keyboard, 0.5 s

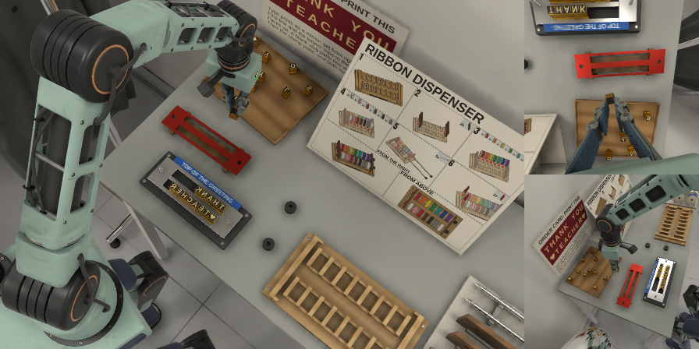R -27 1036 608, 1 100 2, -91 0 42, 14. Camera 1129, 3 92 39, 100 -3 0

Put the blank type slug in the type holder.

> a70 r2 s113 q53 x6
